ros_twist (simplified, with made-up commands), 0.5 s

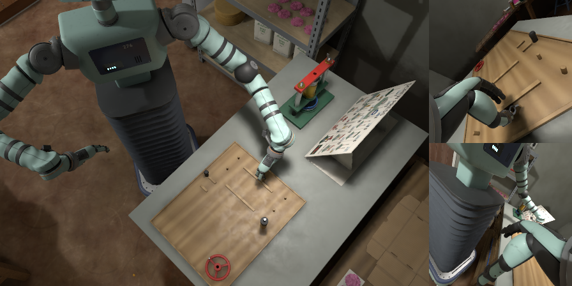R 312 -200 286, -27 0 -96, -25 97 7, 81, tips 13 -10 103, 18 89 104, 3 90 105. L 472 400 56, 0 0 -100, -61 79 0, 29, tips 13 -19 104, 18 -60 105, 3 -61 105. Base. Camera 976 129 1447, -44 8 -89, 28 96 -6

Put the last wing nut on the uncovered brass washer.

right_twist: {linear: {x: 0.000, y: 0.000, z: 0.000}, angular: {x: 0.00, y: 0.00, z: 0.00}}
right_gripper: {position: 0.081}
right_thumb: {thumb_x: 0.000, thumb_y: 0.000, thumb_z: 0.000}
right_index: {index_x: 0.000, index_y: 0.000, index_z: 0.000}
right_middle: {middle_x: 0.000, middle_y: 0.000, middle_z: 0.000}
left_twist: {linear: {x: 0.001, y: 0.001, z: -0.049}, angular: {x: 0.01, y: 0.00, z: -0.01}}
left_gripper: {position: 0.024}
left_thumb: {thumb_x: -0.001, thumb_y: -0.004, thumb_z: 0.001}
left_index: {index_x: -0.002, index_y: 0.006, index_z: 0.000}
left_middle: {middle_x: 0.000, middle_y: 0.003, middle_z: 0.000}
cmd_vel: {linear: {x: 0.000, y: 0.000}, angular: {z: 0.000}}
